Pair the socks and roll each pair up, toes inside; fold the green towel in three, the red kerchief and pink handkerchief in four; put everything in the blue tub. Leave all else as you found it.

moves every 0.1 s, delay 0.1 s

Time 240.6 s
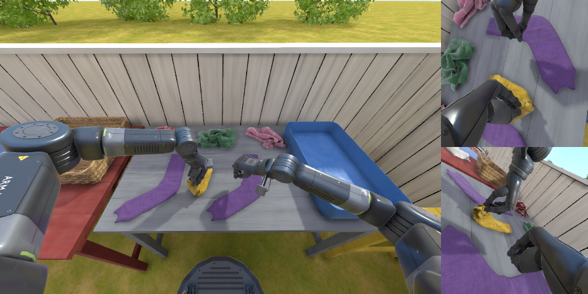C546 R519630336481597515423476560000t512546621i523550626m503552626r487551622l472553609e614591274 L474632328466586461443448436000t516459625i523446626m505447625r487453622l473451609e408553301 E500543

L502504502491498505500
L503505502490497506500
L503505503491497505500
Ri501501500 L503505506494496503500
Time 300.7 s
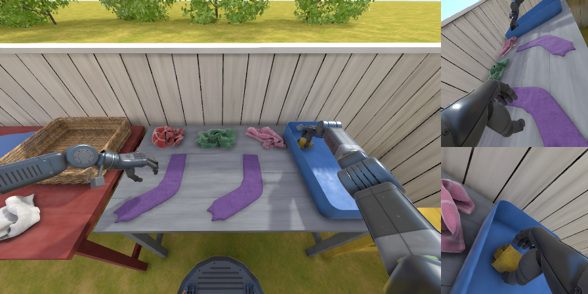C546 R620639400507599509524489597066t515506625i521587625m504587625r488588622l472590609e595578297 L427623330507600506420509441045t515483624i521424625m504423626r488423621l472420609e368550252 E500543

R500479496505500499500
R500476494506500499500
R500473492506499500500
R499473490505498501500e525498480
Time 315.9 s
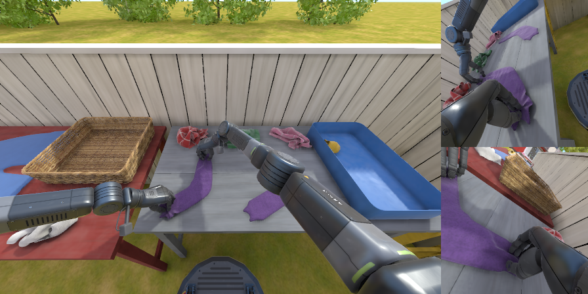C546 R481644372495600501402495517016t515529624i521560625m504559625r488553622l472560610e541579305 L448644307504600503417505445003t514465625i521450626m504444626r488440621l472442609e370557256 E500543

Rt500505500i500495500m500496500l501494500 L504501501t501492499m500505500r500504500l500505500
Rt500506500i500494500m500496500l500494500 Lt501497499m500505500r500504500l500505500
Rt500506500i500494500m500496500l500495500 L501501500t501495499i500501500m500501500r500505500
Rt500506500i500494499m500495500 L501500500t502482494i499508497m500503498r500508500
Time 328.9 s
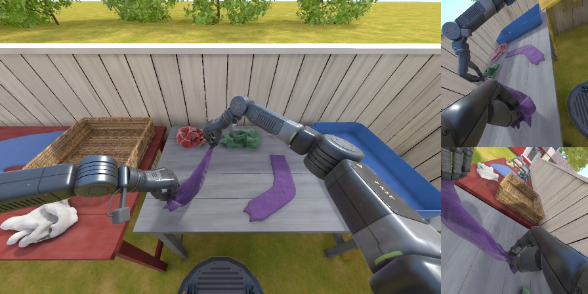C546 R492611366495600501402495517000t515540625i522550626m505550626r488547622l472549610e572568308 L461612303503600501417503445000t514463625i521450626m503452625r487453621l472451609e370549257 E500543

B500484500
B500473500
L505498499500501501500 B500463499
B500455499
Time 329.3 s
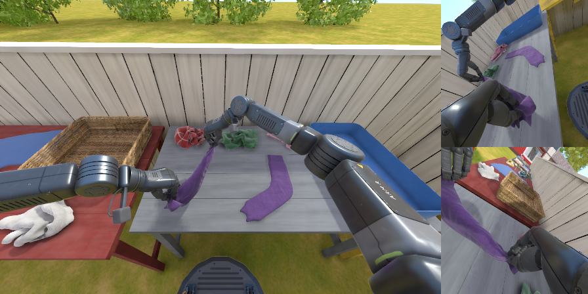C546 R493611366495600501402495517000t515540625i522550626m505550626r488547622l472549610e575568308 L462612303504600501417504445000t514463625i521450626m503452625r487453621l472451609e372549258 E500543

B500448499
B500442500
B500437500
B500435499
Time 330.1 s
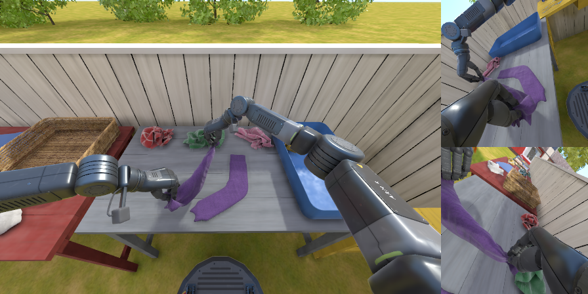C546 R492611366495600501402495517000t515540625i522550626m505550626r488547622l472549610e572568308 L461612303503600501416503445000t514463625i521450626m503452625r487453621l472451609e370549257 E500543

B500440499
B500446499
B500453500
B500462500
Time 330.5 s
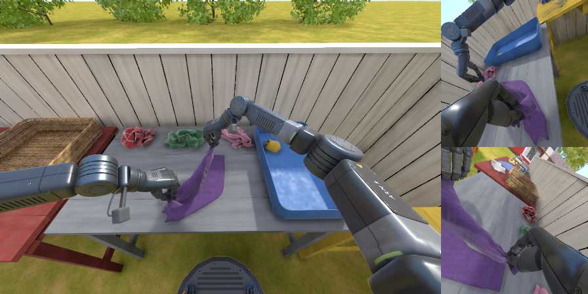C546 R491611366495600501402494517000t515540625i522550626m505550626r488547622l472549610e574568308 L461612303503600501416503445000t514463625i521450626m503452625r487453621l472451609e372549257 E500543

B500471500
B500481500
R497499499500500499500 B500490500
R498499499
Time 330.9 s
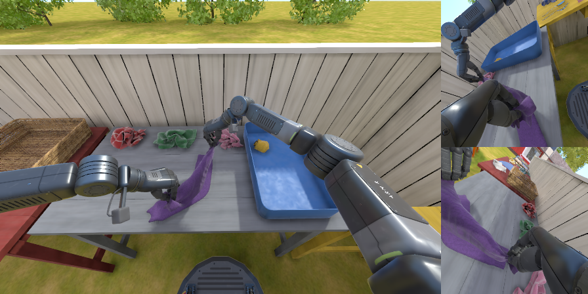C546 R491611366494600501402494517000t515540625i522550626m505550626r488547622l472549610e571568308 L461612303502600501416503445000t514463625i521450626m503452625r487453621l472451609e369549257 E500543

hold
hold
L501499499
hold
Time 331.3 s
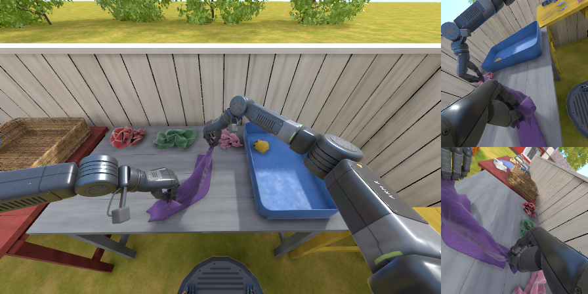C546 R492611366495600501402495517000t515540625i522550626m505550626r488547622l472549610e572568308 L461612303503600501416503445000t514463625i521450626m503452625r487453621l472451609e371549257 E500543

hold
hold
hold
hold
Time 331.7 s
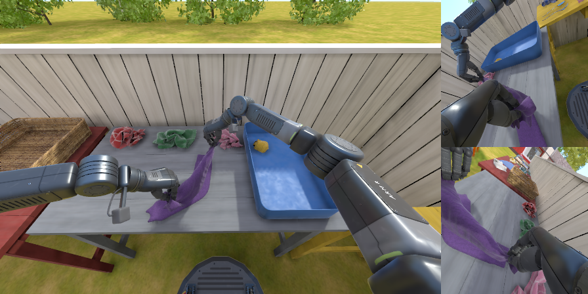C546 R492611366495600501402495517000t515540625i522550626m505550626r488547622l472549610e572568308 L461612303503600501416503445000t514463625i521450626m503452625r487453621l472451609e370549257 E500543

hold
hold
hold
R504501497 L503501497
R507504495500501500500 L505504496500501500500
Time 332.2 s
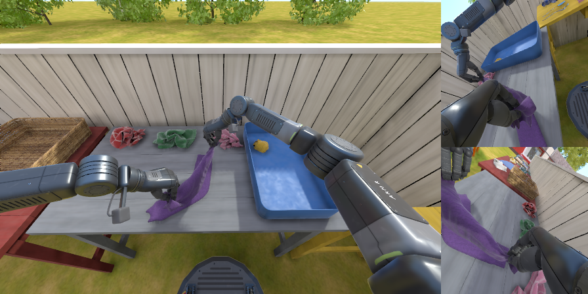C546 R492611366495600501402495517000t515540625i522550626m505550626r488547622l472549610e572568308 L461612303503600501416503445000t514463625i521450626m503452625r487453621l472451609e370549257 E500543

R510509492 L507508493
R511512491500502501500 L507511493500502500500
R510516491 L506514493501502500500
R507517493500502500500 L504515495501502500500
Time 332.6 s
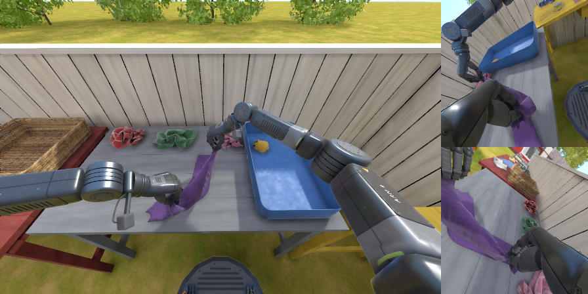C546 R496616363495600501402495519000t515540625i522550626m505550626r488547622l472549610e577571307 L464616301503600501415503447000t514463625i521450626m503452625r487453621l472451609e371550259 E500543

R503518496500502500500 L501517497500502500500
R499517500500502500500 L498517500500502500500
R494517503 L494516503
R489514505 L489514505
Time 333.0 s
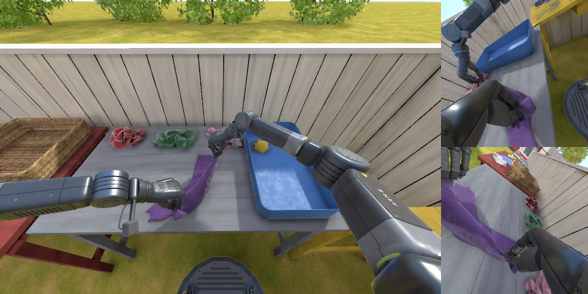C546 R496624362495600501402495521000t515540625i522550626m505550626r488547622l472549610e578575305 L463624301503600502414503449000t514463625i521450626m503452625r487453621l472451609e371553261 E500543

R486512506 L486513506
R486511507 L486511506
R486510507 L486510507
R486510507 L486510508
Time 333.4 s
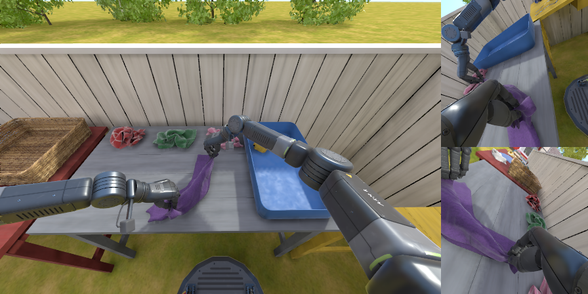C546 R490630365495600501402495521000t515540625i522550626m505550626r488547622l472549610e571577306 L458629304503600502414504450000t514463625i521450626m503452625r487453621l472451609e371554258 E500543

R487510507 L486511507
R487511507 L486511507
R487511507 L487512507
R488512507 L488512506
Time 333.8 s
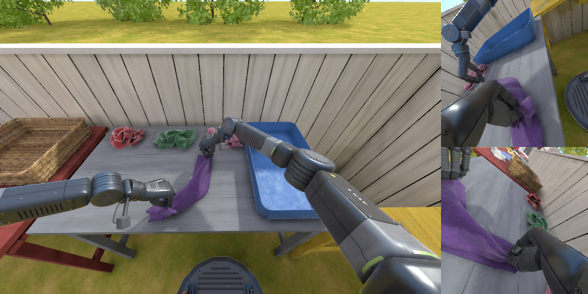C546 R484635368495600501402495521000t515540625i522550626m505550626r488547622l472549610e561579306 L451634307503600502414504449000t514463625i521450626m503452625r487453621l472451609e370555256 E500543

R491510506 L491510504e500498501
R494507504 L493507502
R498503501 L497503501
L500501499
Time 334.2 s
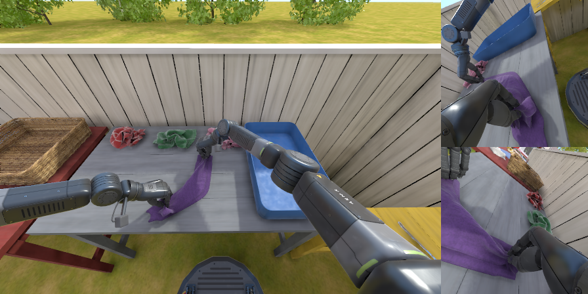C546 R480639371495600501402495521000t515540625i522550626m505550626r488547622l472549610e552579306 L447639309503600502414504449000t514463625i521450626m503452625r487453621l472451609e370555256 E500543

hold
hold
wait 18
R502500499 L502500499
R503501498 L503501498
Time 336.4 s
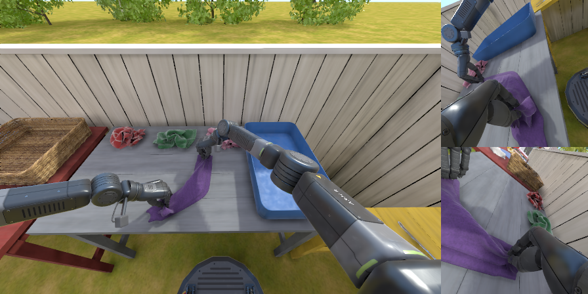C546 R480639371495600501402495521000t515540625i522550626m505550626r488547622l472549610e551580306 L447639309503600502414504449000t514463625i521450626m503452625r487453621l472451609e370555256 E500543

R504503497 L504503498
R504505497 L505505499
R502506499 L503506500
R499506500 L500506500
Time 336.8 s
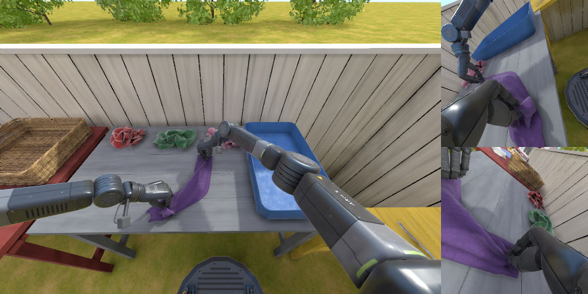C546 R481641370495600501402495522000t515540625i522550626m505550626r488547622l472549610e553581305 L449641309503600502414504449000t514463625i521450626m503452625r487453621l472451609e371556258 E500543

R497505500 L499505500
R499503501e493496501 L499503500
hold
R501499500m500490494
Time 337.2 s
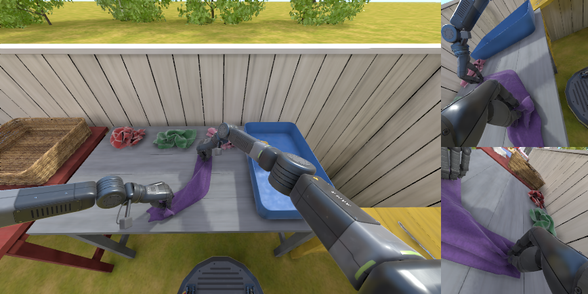C546 R481643370495600501402495521000t515540625i522550626m505550626r488547622l472549610e550581305 L448643309503600502414504449000t514463625i521450626m503452625r487453621l472451609e371556258 E500543

L501499499
hold
Rt505536481i497478489
hold
Rt505531484i497482491m503494496r499502500l499502500 Lt505467484i498518492m502506496r500497501l499497501
Rt502511494i499501499m502505499r499509501l498512501 L500499498t503488495i500500499m500492500r499486502l498489502
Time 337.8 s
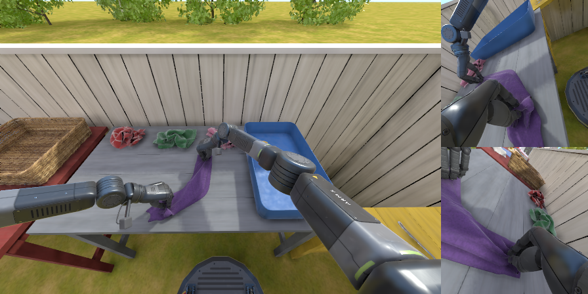C546 R481643371495600501402495521000t514540624i521550626m502549625r488547622l472549610e550580305 L448643309503600502414504449000t514463625i521450626m503452625r487453621l472451609e371556258 E500543

Rt501486499i499519500m500521501r499523502l499525501 L499499498t501513500i500479502m500479501r499477501l498478501
Rt500476500i499523500m500521501r499529501l501526500 L498499497t501522500i500473500m500476501r500475501l500476500
Rt501472501i499520499m501517500r501521500 L498499497t501526500i499473497m501481499r501485499l501484499
Rt500484501i500512499m501511500r501509498 L498499497t500514500i500486498m501487499r501491499l501492499
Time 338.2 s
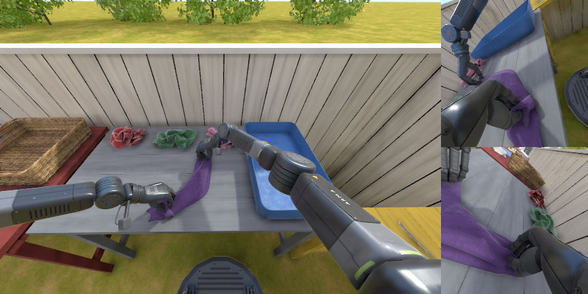C546 R481643371495600501402495522018t515532623i521565626m503565626r486567624l471571611e550580305 L447643309503600502414504449021t515471625i521435627m503435626r486432623l470432611e371556257 E500543

Rt500495501r501502498l501503499 L498499498t500504499i500496499m500494499r501496499l501494499
Rl500501499 L498499498t500499500r500497499l501495499
L498499498m500499500
Rt500501500 L498498497
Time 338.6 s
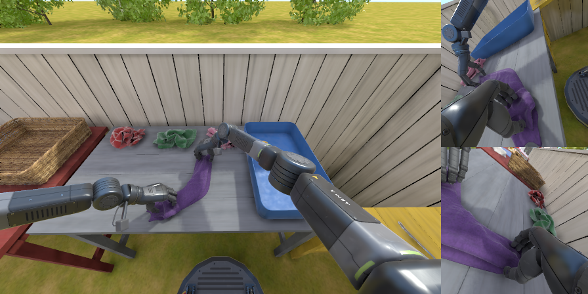C546 R481643371495600501402495522045t515516625i521577625m504576625r487577621l473579609e550580305 L446643308503600502414504449047t515484624i521422625m504423625r488423622l472421610e370556256 E500543

L498498497
R501499499 L498499497
L498500498
R500500499 L498500498
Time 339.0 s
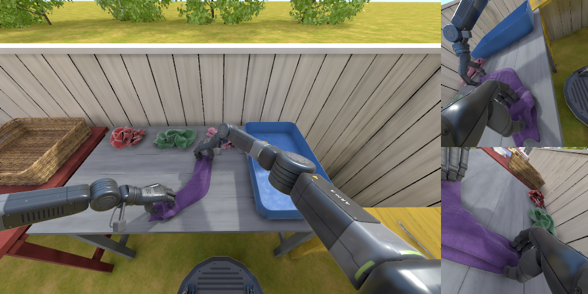C546 R481643371495600501402495522045t515517625i521577625m504576626r487577621l472579609e550580305 L445643307503600502414504449047t515484624i521422625m504423625r487423621l472420609e370556255 E500543

L498500497
L498500497
R501499499
R501500499 L500500498
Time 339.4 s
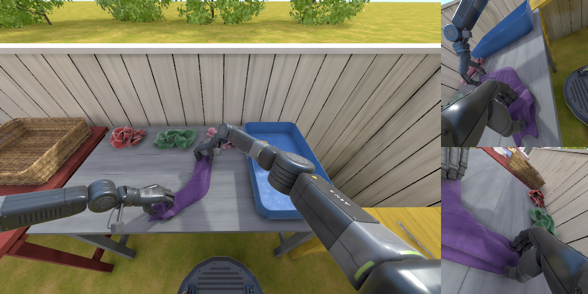C546 R480644371495600501402495522045t515517625i521577625m504576626r487577621l472579609e549580305 L444644306503600502414504449047t515484624i521422625m504423625r487422621l472420609e369556253 E500543

hold
R501499499 L500499499
hold
hold
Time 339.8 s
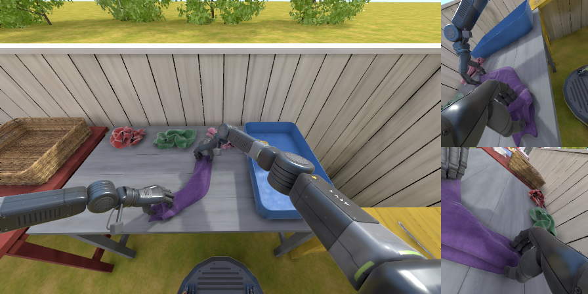C546 R480644371495600501402495521045t515517625i521577625m504576626r487577621l472579609e549580305 L443644306503600502414504449047t515484624i521422625m504422625r487422621l472420609e369556253 E500543

hold
L501500499
L501501499
L501502499
L501502499
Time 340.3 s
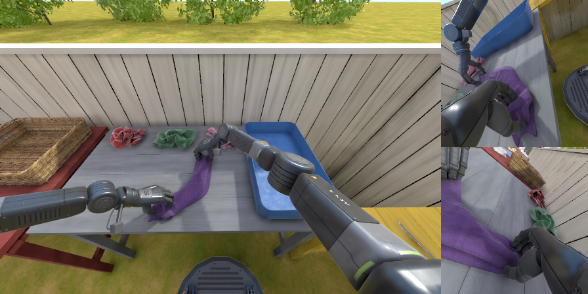C546 R480644371495600501402495521045t515517625i521577625m504576626r487577621l472579609e549580305 L443644306503600502414504449047t515484624i521422625m504422625r487422621l472420609e369556253 E500543

L501502499
Li500501501
Lm500500501
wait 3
L501502499t500495500i500506500m500505500r500505500l500505500
hold
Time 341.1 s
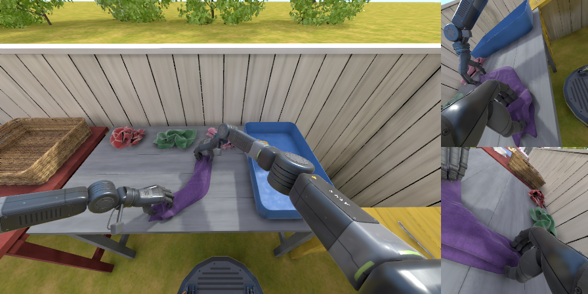C546 R480644371495600501402495522045t515517625i521577625m504576626r487577621l472579609e549580305 L443644307503600502414504449046t515484624i521423626m504423625r487423621l472420609e369556254 E500543

L501502499500500501500i500506500m500505500r500505500l500505500
L501502499t500496500i500507499m500505500r500505500l500505500
L501502499t500496500i500507499m500505500r500505500l500505500
L501502499t500496500i500507500m500505500r500505500l500505500
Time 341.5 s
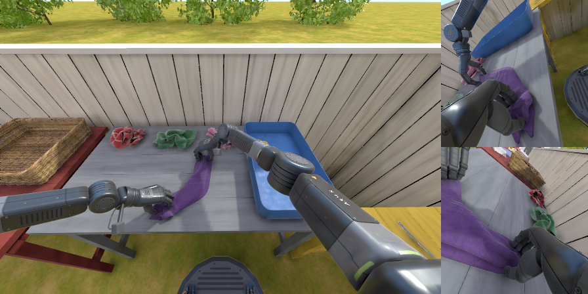C546 R480644371495600501402495522045t515517625i521577625m504576626r487577621l472579609e549580305 L444644307503600502414504449037t515480624i521428626m504428625r487428621l472426609e369556254 E500543

L501502499t500496500i500505500m500505500r500505500l500505500
Lt500496500i500505500m500505500r500505500l500505500
L501502499t500495500i500507500m500505500r500505500l500505500
Lt500495500m500505500r500505500l500505500
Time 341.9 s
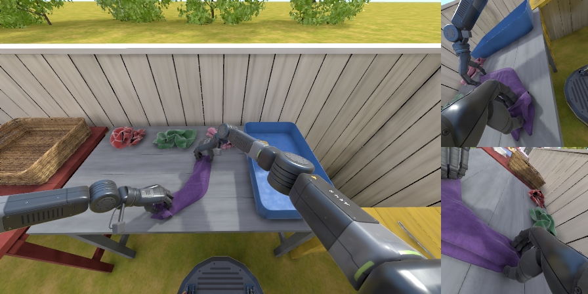C546 R480644371495600501402495522045t515517625i521577625m504576626r487577621l472579609e549580305 L444644307503600502414504449026t515476624i521435626m504435625r487436621l472433609e369556254 E500543

L501502498t500495500i500507500m500505500r500505500l500505500
L501503498t500495500i500508499m500505500r500505500l501505500
Lt500495500i500508499m500505500r500505500l501505500
L500502499t500495500i500507499m500505500r500505500l500505500
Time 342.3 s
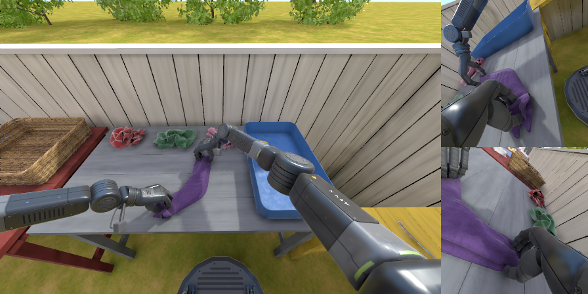C546 R480644371495600501402495522045t515517625i521577625m504576626r487577621l472579609e549580305 L445644307503600503414504449014t515470625i521442626m504441625r487442622l472440609e369556255 E500543

L500502499t500494500i500501500m500505500r500505500l500505500
Lt500494500m500505500r500505500l500505500
Lt501493499m500505500r500505500l500505500
Lt501492499m500505500r500505500l500505500
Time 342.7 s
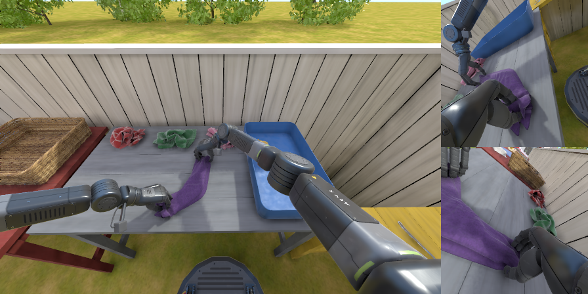C546 R480644371495600501402495522045t515517625i521577625m504576626r487577621l472579609e549580305 L445644307503600502414504449007t514467625i521444626m504446626r487448622l472446609e370556255 E500543

L501502499t501491499m500506500r500505500l500505500
Lt502484495i499508497m500504498r500502500l500502500
Lt504471488i499516494m501508496r500502500l500502500
Lt505461480i498522491m501511494
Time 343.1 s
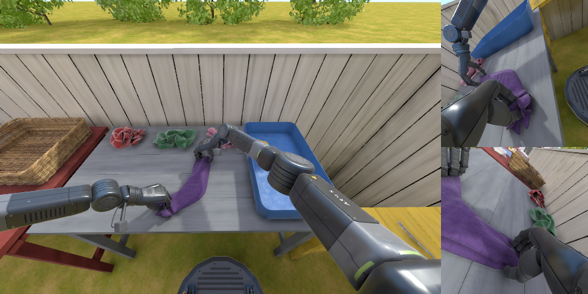C546 R480644371495600501402495522045t515517625i521577625m504576626r487577621l472579609e549580305 L445644308503600502414504450004t514465626i521444626m504448626r487453622l472451609e370556255 E500543

hold
hold
Li496519491
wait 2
R501498499500501501500t500501500m500499500l500499500 L500502498
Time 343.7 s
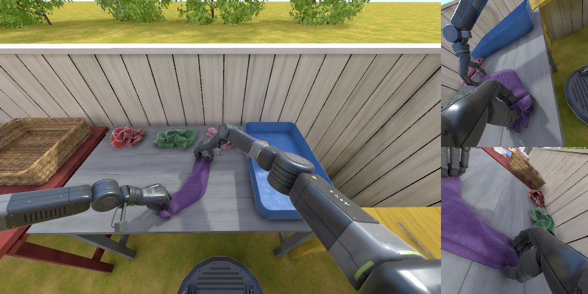C546 R480644371495600501402495521045t515517625i521577625m504576626r487577621l472579609e549580305 L445644308503600502414504449001t515463625i522447626m504447626r487453622l472451609e370556255 E500543

R503491499t500506500i500496501m500495500r500495500l500494500 L501497498499500501500
R506483499500502502500 L502491499
R510473497501504504500t500505500i500496501m500495500r500495500l500494500 L505484501498499502500
R516468494501506505500t500505500i500494500m500494500r500495500l500494500 L507478503498499503500
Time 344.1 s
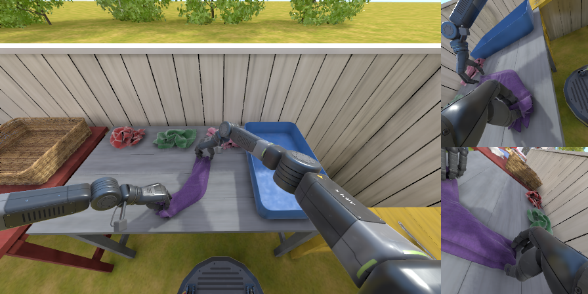C546 R482639371493600502403493524036t515522625i521574626m504572626r487573621l472573609e553580306 L445642307502600501414502449001t514462625i522447626m504447627r487453622l472451609e370556255 E500543

R523470489501507505500t500505500i500493500r500495500l500495500 L510478504498500504500
R527477484501509504500t499505500i500492500m500494500r500495500l500495500 L510482504498500504500
R529483479501509503500t499506500i500493500m500494500r500495500l500495500e553493490 L509486505498499503500
R528485476501509503500t500506500i500493500m500494500r500495500l500495500 L508488504498499503500
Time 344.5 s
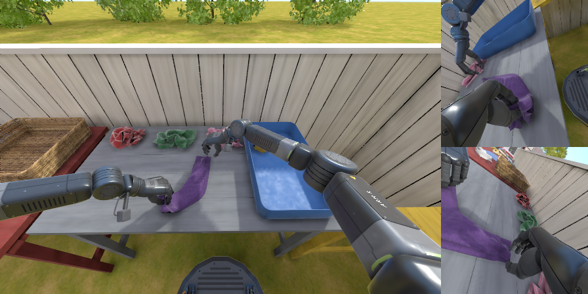C546 R491629366487599505407486535023t515527625i521566626m504565626r487567621l472567609e574579305 L448634309497600498414496449001t514462625i522447626m504447627r487453622l472452609e370554258 E500543

R528487474501508503500t500505500i500493500m500494500r500495500l501495500 L509490504
R527490471501508503500t500506500i500493500m500494500r500495500l501495500 L510491505499500502500
R527492469501508504500t500506499i500492499m500494499r500495500l500495500 L511492506498499503500
R524494468501508504500t500506499i500492499m500494499r500495500l500495500 L512494506498499504500
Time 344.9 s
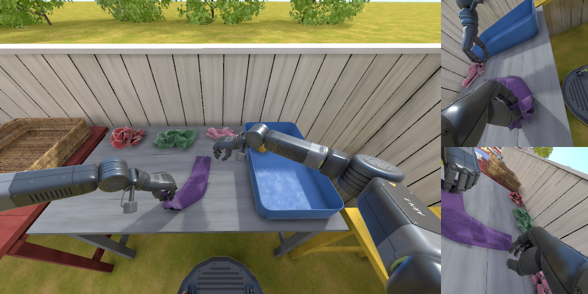C546 R503624355484598509413482546009t515534625i521557626m504558626r487561621l473561609e594576299 L452630312494600496415492448001t514462625i522447626m504447627r487453622l472452609e372553262 E500543

R521497466501509503500t500506500m500495500r500495500l500495500 L515495508498500505500
R516499463500509501500t500504500m500496500r500495500l500495500 L517496510497500505500
R513500461500509501500t500504500m500497500r500495500l500496500 L519497511496499506500e520493531
R511499461500509501500t501507498i499496499m500498499r500495500 L520498511496499506500e522493531
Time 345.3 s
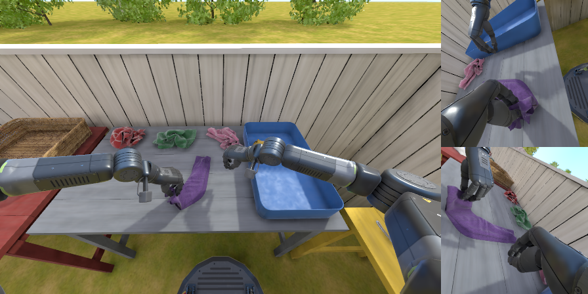C546 R510623341482598513420478556000t515540625i521551626m504552625r487555622l472555609e608578289 L457629316487599491416484448001t514462625i522447626m504447627r487453622l472452609e377551272 E500543

R510499461501509501500t502520492i499489496m500495498r500497500 L522498513497499506500e526493532
R508500462501508501500t503523490i499486494m500494497 L524499514497499506500e528496531
R504501464500508501500t502513495i499491497m500497499 L528502516496500507500e535498534
R501503466500507501500t501502499i499496498m501500500 L531507518496500507500e541501535
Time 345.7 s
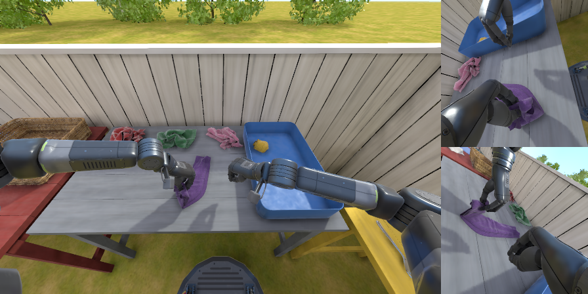C546 R514623326482597516428476565000t515545623i523550626m503549624r487551622l472553609e615583279 L466629321478596486419474448000t514462625i522447626m504447627r487453622l472452609e388549286 E500543

R499507472500506500500t500500499i498498499 L531513518496500507500
R499509478500505500500t500501499 L528518517497500505500
R497509482500504500500 L524521515501500500500
R496507485500504500500 L519521511504500495500
